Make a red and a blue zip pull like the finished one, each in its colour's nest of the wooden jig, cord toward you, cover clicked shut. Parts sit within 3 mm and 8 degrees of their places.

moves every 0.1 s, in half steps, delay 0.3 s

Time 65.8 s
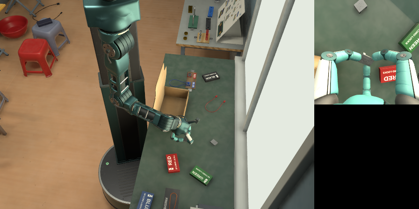C549 R534824470539592490454509412029t500477635i520512637m480512637e450769497

R518496501499504486500
hold
hold
hold
B501500502
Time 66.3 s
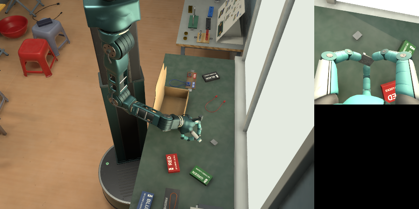C549 R546820470558580484451519415029t500477635i520512637m480512637e448768498

B502500508
B505500518
B507500528
R501500499 B510500537
B512500545
B514501552
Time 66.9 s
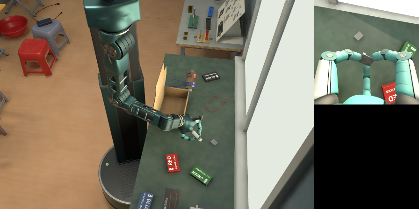C549 R547820472559580486454519413029t500477635i520512637m480512637e449768496

R501500501 B516501559
R501500501500498500500i495498497 B518501565
B519501571
B520502576
R500500500 B521502579
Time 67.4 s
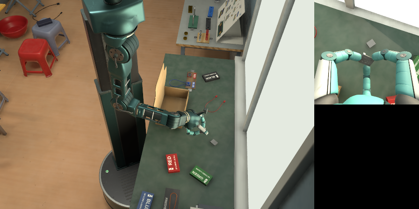C549 R556820483561580498471519406029t500477635i520512637m480512637e455768488

B522502581
Ri495498497 B523502582
Ri495498497 B523502583
Ri495498497m505498497 B522502582
Ri495498497m505498497 B521502580
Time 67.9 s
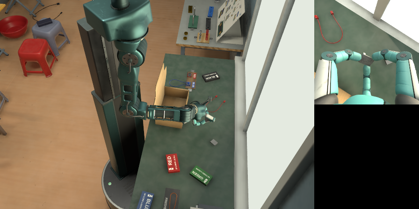C549 R564820504559580516500519402029t500477635i520512637m480512637e466768479

Ri495498497m505498497 B521502577
Ri495498497m505498497 B520502573
Ri495498497m505498497 B519502568
Ri495498497m505498497 B517501562
Ri495498497m505498497 B515501555
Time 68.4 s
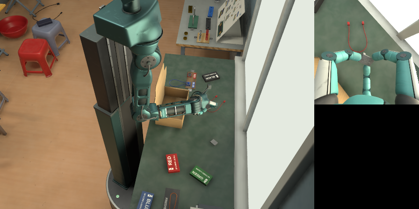C549 R565820526551580532530519406029t500477635i520512636m480512637e479768474

Ri495498497m505498497 B513501548
Ri495498497m505498497 B511501541
Ri495498497m505498497 B509501533
Ri495498497m505498497 B506501524
Ri495498497m505498497 B504501514
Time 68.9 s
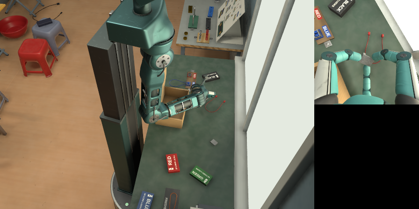C549 R563820542543580542549519415029t500477635i520512636m480512637e489768472

R500500497500502500500m506498497
Rm506498497
Rm506498497
Rm506498497
Rm506498497
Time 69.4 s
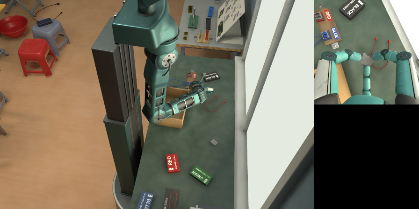C549 R561820546541580545553519418029t500477635i520512636m480512636e491768472

Rm506498497
Rm506498497
Ri495498497m506498497
Ri495498497m506498497
Ri495498498m506498497
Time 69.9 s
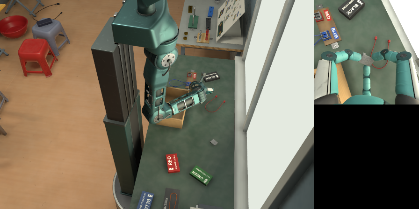C549 R561820546541580545553519417029t500477635i520512636m480512636e491768472

R499498504499502501500i495498498m506498497 B500500500
R492488520496508510500i495498497m506498497
R483478542494514521500i494498497m506498497
R470476568489524533500i494498497m506498497
R462480588482534540500i495498497m506498497
R453494601478542545500i495498497m506498497
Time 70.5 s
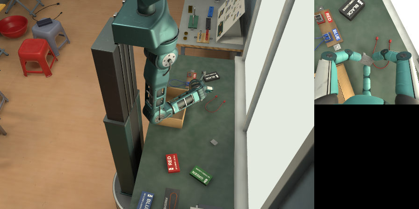C549 R559818550537584540547521414029t500477635i520512636m480512636e493769473

R450512604478546545500i495498497m506498497
R454528594477542539500i495498497m506498497
R462538574480536530500i494498497m506498497
R471542555484528523500i494498497m506498497
R477542539488520516500i494498497m506498497
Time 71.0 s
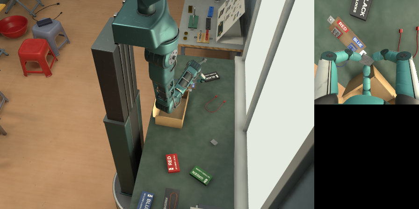C549 R547819574512598513506512401029t500477635i520512636m480512636e508767492

R485536525490514510500i495498497m506498497
R491530516495510506500i494498497m506498497
R495524509i494498497m506498497
R497516503500502503500i494498497m506498497
Ri494498497m506498497
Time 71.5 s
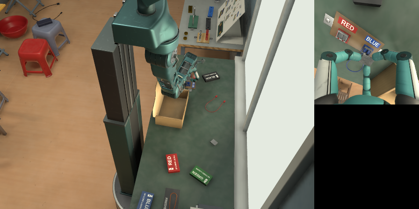C549 R542829584500600500487500401029t500477635i520512636m480512636e513763507

R500502500500500500500i494498497m506498497
R500500500i494498497m506498497
Ri494498497m506498497
Ri494498497m506498497
Ri494498497m506498497
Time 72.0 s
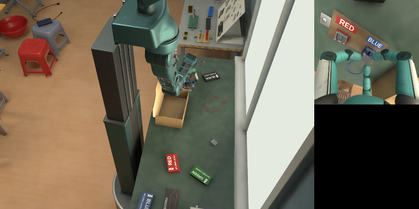C549 R541831584499600500486500401029t500477635i520512636m480512636e513762508

R503508497i494498497m506498497
R508518494501502499500i494498497m506498497
R508522494i494498497m506498497
R504518496i494498497m506498497
R501512499500502500500i494498497m506498497
R501510499i495498497m505498497
